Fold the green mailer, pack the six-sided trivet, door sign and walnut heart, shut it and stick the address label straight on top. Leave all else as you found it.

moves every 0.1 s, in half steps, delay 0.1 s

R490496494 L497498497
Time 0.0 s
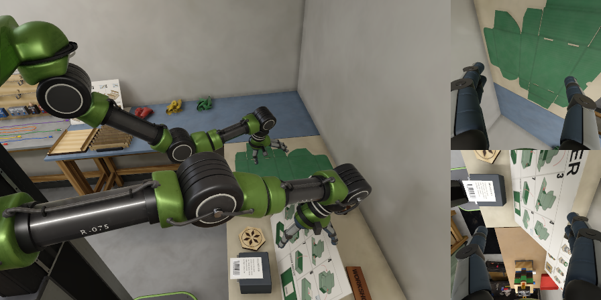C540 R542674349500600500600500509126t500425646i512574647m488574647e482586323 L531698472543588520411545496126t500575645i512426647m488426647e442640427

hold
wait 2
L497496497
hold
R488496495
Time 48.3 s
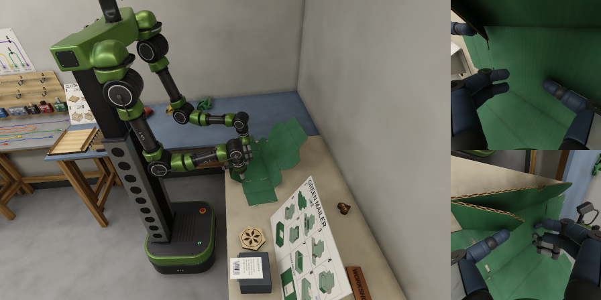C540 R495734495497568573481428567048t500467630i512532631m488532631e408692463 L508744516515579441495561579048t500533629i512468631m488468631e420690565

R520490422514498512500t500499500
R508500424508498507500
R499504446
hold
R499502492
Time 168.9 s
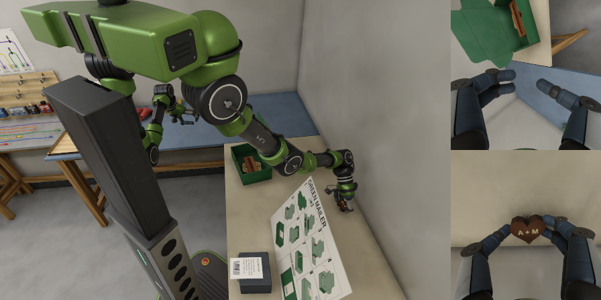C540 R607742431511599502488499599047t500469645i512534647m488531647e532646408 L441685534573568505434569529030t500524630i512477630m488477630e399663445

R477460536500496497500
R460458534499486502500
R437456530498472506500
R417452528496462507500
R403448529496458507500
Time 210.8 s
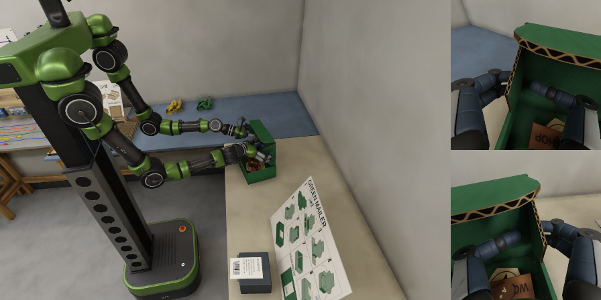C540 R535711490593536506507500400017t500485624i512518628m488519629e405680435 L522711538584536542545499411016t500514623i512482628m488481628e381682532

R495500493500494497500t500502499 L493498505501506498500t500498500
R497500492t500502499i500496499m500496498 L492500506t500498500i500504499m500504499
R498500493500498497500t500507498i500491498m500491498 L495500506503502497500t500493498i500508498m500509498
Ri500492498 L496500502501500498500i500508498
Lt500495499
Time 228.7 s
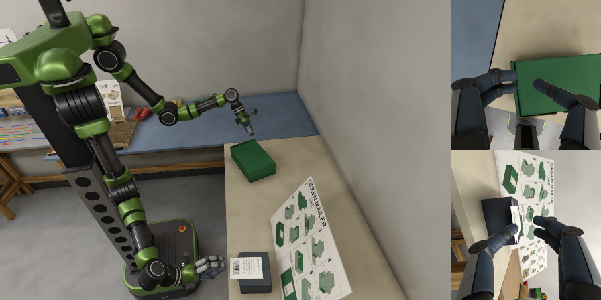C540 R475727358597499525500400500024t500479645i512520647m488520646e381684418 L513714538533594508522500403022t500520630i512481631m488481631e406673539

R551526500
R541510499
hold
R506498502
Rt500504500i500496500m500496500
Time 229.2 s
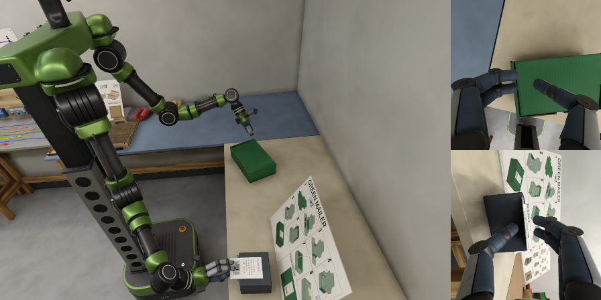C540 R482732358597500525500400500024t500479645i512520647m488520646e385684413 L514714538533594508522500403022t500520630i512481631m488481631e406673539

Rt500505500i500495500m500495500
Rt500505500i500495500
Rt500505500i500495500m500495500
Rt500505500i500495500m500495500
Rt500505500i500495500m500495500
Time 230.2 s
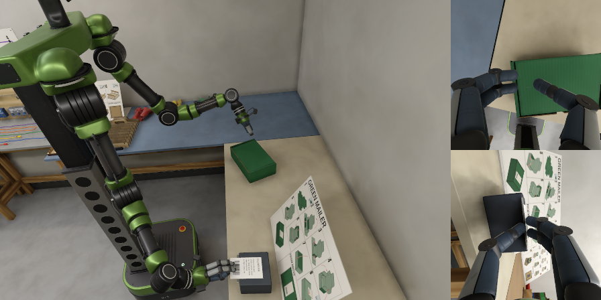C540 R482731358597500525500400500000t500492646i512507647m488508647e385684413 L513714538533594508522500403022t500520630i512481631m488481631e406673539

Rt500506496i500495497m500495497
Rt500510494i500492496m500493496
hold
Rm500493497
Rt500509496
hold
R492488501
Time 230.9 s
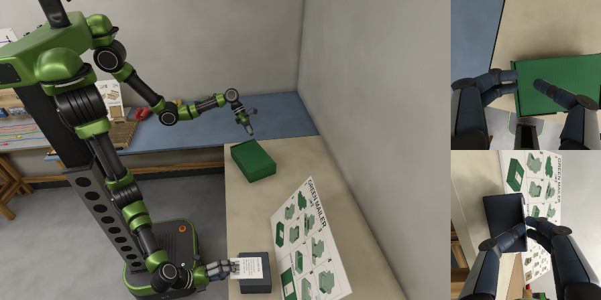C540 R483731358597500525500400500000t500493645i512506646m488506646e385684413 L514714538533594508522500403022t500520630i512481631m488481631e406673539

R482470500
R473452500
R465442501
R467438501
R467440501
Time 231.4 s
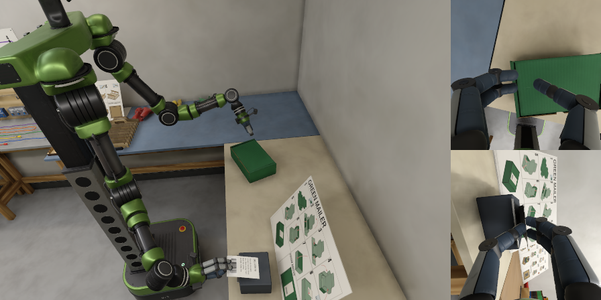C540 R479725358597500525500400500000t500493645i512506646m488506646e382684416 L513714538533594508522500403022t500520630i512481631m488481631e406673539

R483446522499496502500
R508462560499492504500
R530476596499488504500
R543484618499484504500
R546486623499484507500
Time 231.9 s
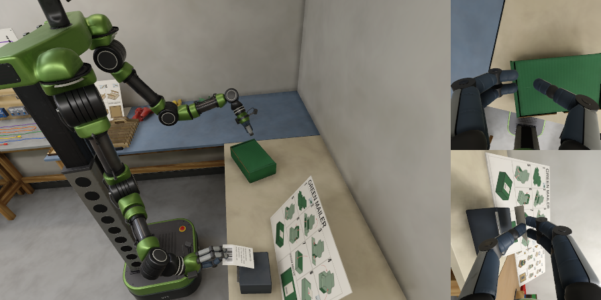C540 R478716366596503528503400500000t500493645i512506646m488506646e378684422 L513714538533594508522500403022t500520630i512481631m488481631e406673539

R546486623499484507500
R546486623499484507500
R546486623499482507500
R546486623499482507500
R546486623499482507500
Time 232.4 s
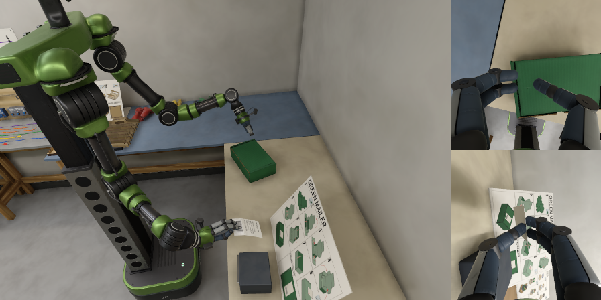C540 R488714392592508538508400502000t500493645i512506646m488506646e373684428 L513714538533594508522500403022t500520630i512481631m488481631e406673539

R546486623499484507500
R546486623499484507500
R545488625499484507500
R542488625499484507500
R538490627499486507500i500492496
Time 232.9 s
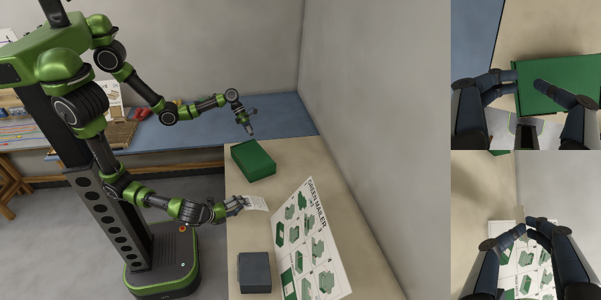C540 R498711418586513549513401504000t500493645i512506646m488506646e372684426 L513714538533594508522500403022t500520630i512481631m488481631e406673539

R531492628498488509500
R524494630498490509500
R516494631498490509500
R509496633498492509500
R504498634498494509500
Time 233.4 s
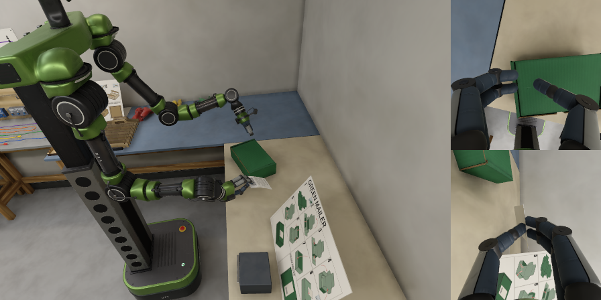C540 R504710445581519555519402507000t500493645i512506646m488506646e376684424 L513714538533594508522500403022t500520630i512481631m488481631e406673539

R502498635498496509500
R500500633498496509500
R500500633496496507500
R500500633496494507500
R499500635496494507500
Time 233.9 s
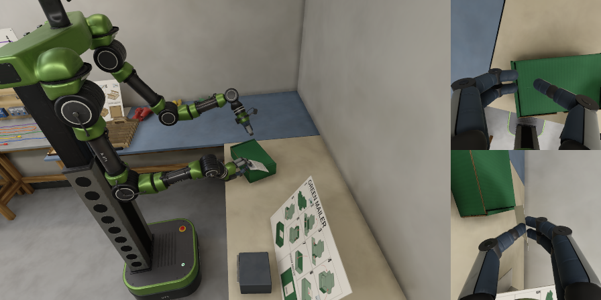C540 R505711473578525557525404509000t500493645i512506646m488506646e381684424 L513714538533594508522500403022t500520630i512481631m488481631e406673539

R499498635498494509500
R497500633498496509500
R499500632498496509500
R497500609496496507500
R499498568
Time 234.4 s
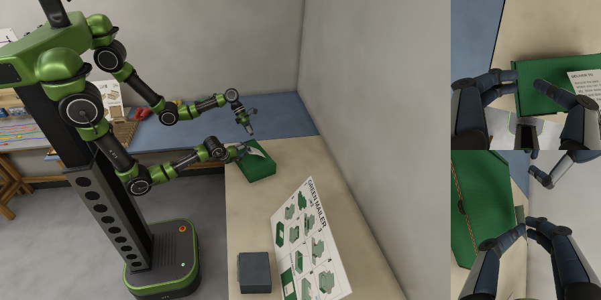C540 R505711501575531559530405512000t500493645i512506646m488506646e392683431 L513714538533594508522500403022t500520630i512481631m488481631e406673539

R498498530
hold
hold
hold
R498512499
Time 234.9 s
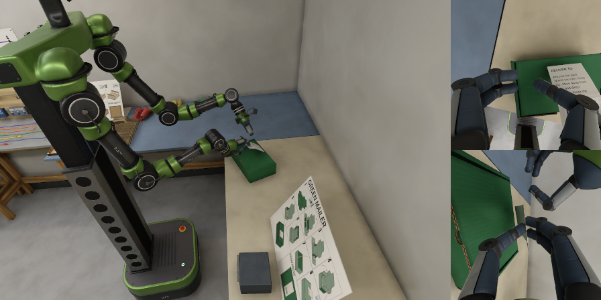C540 R505711510573533559531406514000t500493645i512506646m488506646e396682434 L513714538533594508522500403022t500520630i512481631m488481631e406673539

R500524500500502500500
R500534500
R500536500
R494534498
R488530495 L500500494500502500500
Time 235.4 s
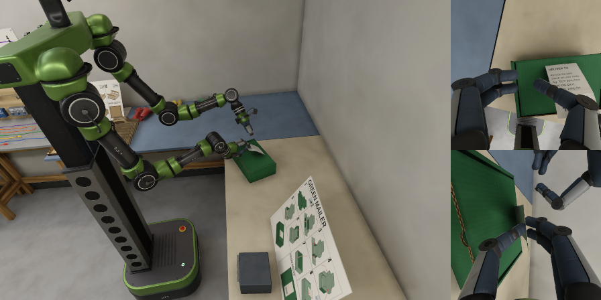C540 R505716510574533559532406514000t500493645i512506646m488506646e396682435 L513714538533594508522500403022t500520630i512481631m488481631e406673539

R484528494 L508506470500510500500
R483528493 L517512441500518503500
R484526494 L525518420500524503500
R485528492 L527520412500526503500
R488524495 L528520410500526503500
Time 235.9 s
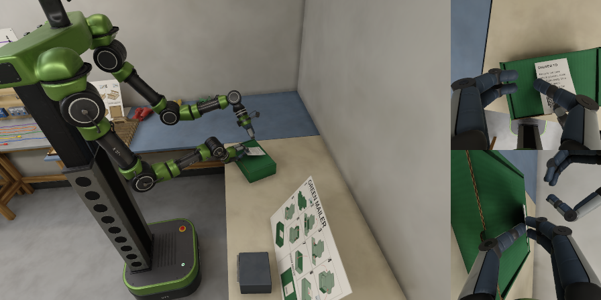C540 R503722509574533559532406514000t500493645i512506646m488506646e394683433 L516716531533594505514500401022t500520630i512481631m488481631e409671537

R493518496 L525524410499526504500
R494512498 L516536421497522503500
L507550437499518502500
L502550462
Rt500507497i500490496m500491496 L499540480500506500500
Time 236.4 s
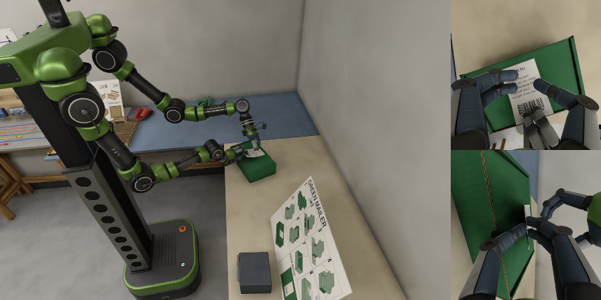C540 R502725509574534559532406514000t500495644i512507646m488507646e393683433 L521722514531595499497500400022t500520630i512481631m488481631e418665532

L498530493
L497526497
L498524499
L498524499
L498524499
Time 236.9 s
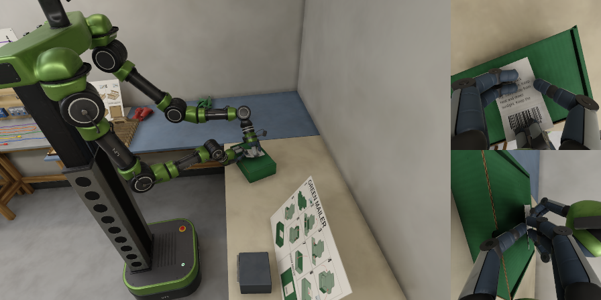C540 R502725509574534558532406514000t500495645i512507646m488507646e393683433 L521730511531595498495500400022t500520630i512481631m488481631e419665531

L497526500
L496524499m500500501
Lt500502501
Lm500499503
Lt500503502
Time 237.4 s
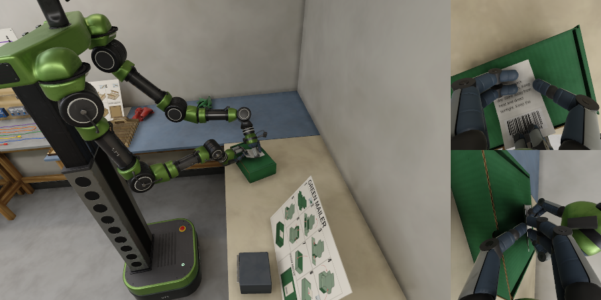C540 R501725509574534558532406514000t500494645i512507647m488507646e393683433 L521731511532595498495500400021t500519628i512481631m488481628e420664531

Lt500503503m500499504
Lt500501502i500501500m500498503
R503504497t500503499i500495498m500496499 Lt500498500i500503499m500500502
R504502498t500501500i500499500m500499500
R506498500t500498500i500501500m500502500
R507494501t500497500i500503500m500503500
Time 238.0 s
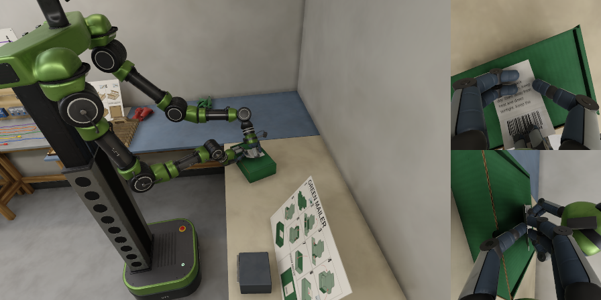C540 R501725509574534558532406514000t500494645i512508647m488507647e393683433 L521731511531595498495500400018t500517627i512483630m488481627e420663531

R507492501t500499500i500500499m500500499
R508490499t500498500i500501500m500501500 Lt500501501i500499500
R506492500t500488500i500509500m500510500
R501494498t500484500i500512500m500511501 Lm500499503
R497498497t500483500i500510500 Lt500502502
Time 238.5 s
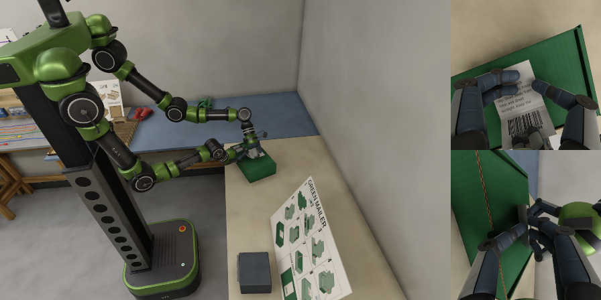C540 R503724509574534559532406514003t500490645i512511647m488510646e394683434 L522732511531595499495500400017t500517627i512483630m488482627e420664531

R494502495t500486500i500505500m500505500
R494506495t500488501
R494508495
R492508493
R492508493t500494501
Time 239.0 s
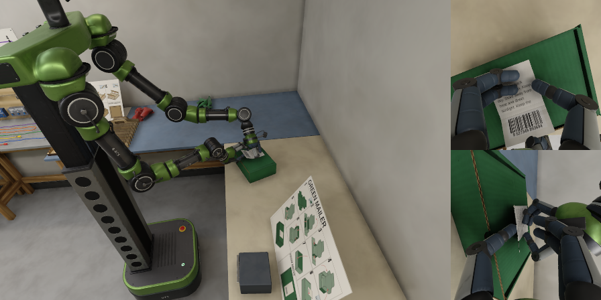C540 R502723509574533558532406513026t500476644i512520647m488520646e394683433 L521732511531595499495500400018t500517627i512482630m488482627e420664531

R492508493t500495501
R492508493t500496501
R491508492t500497501
R491508492t500498501
R489508491t500498501
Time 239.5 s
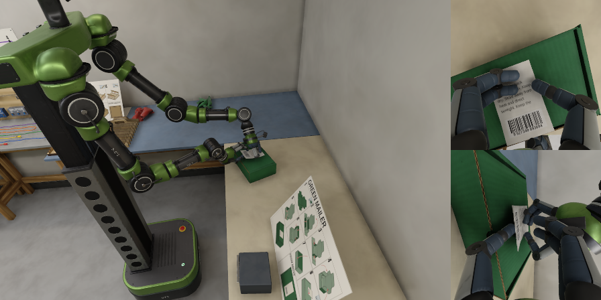C540 R502723509574533558532406513028t500475645i512520647m488520646e393683433 L521732511531595499495500400018t500517627i512482630m488482627e420664531

R489506491500500500500t500499501
R488506492
R488506492t500499500
Rt500499500
R488504492
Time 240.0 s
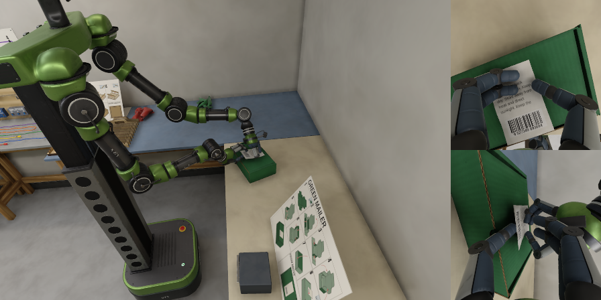C540 R501723508574533558531406513026t500477646i512520647m488520646e392683432 L521732511531595499495500400018t500517627i512482630m488482627e420664531

R488504492t500500499
R487504494
R487504494
R487504494t500501499
R487504494
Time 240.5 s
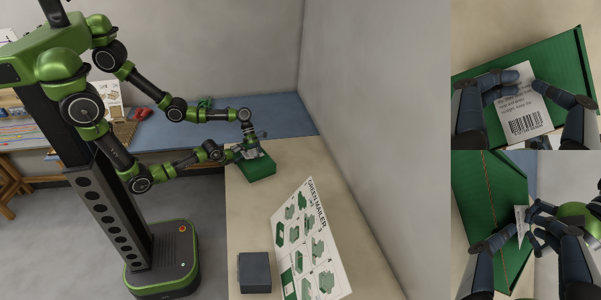C540 R500723508574532558531406513026t500477646i512520647m488520646e391683432 L521732511531595499495500400017t500517627i512482630m488483627e420664531

R487502494 L494518500
R485502492t500501499
R483502493t500502499
R481502491
R487498494
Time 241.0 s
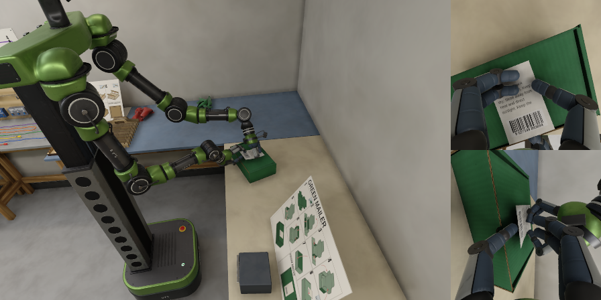C540 R498724507574533558531406513025t500478645i512520647m488520646e389683431 L521732511531595498495500400017t500517627i512482630m488483626e420664531

hold
R496502499
hold
hold
hold
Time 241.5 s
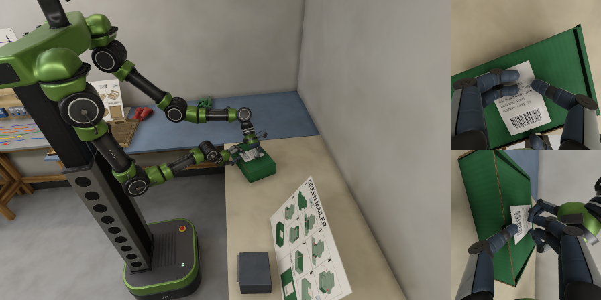C540 R496724506574533559531406513024t500479645i512520647m488520646e387684430 L521732511531595499495500400017t500517627i512482630m488483626e420664531

hold
hold
hold
R503502500
hold
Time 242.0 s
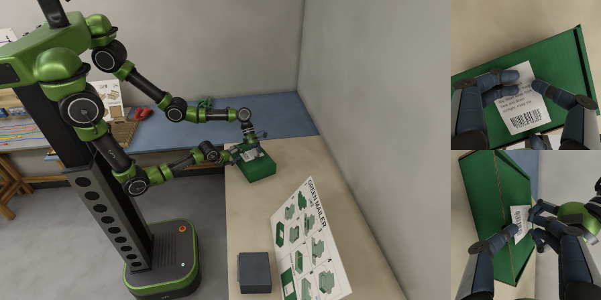C540 R496724506574533559531406513024t500479645i512520647m488520646e387684430 L521732511531595499495500400017t500517627i512482630m488483626e420664531

hold
R500500500
hold
hold
R478500486t500491500i500508499m500509500 L493512499
R458500469t500487500i500513499m500513500 L493506499
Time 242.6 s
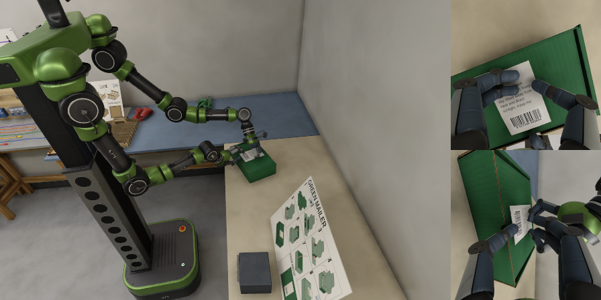C540 R496724506574533559531406513024t500479645i512520647m488520646e388684430 L521732511531595499495500400017t500517627i512482630m488483626e420664531

R451494449i500512500 L503504503500502500500
R461486439 L515504508
R483478432 L526504512i500499501
R505474430 L531504514m500497503
R521470431 L523506513t500502501
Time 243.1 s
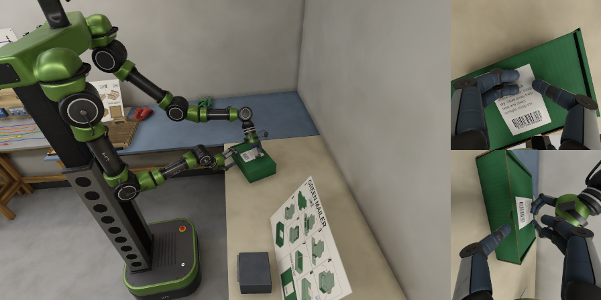C540 R489722496574533559532406513049t500466645i512533647m488532646e378684424 L523731511531595498494500400018t500518628i512482630m488483627e422662532

R525468432
R527468430 L503506505
R527468430
R528468432
R528466432
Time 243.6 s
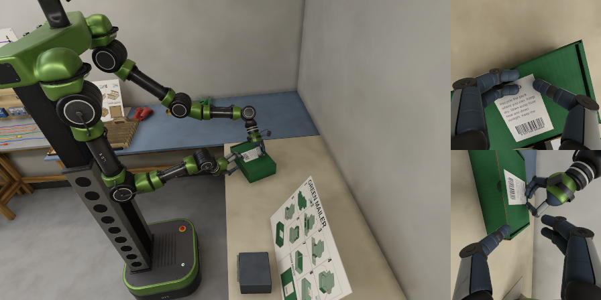C540 R494716482574533559532406513050t500466645i512533647m488533646e377684423 L527731513531595498494500400019t500519628i512482631m488483628e426658532

R528468432
R526468435
R518478455
hold
R504496493
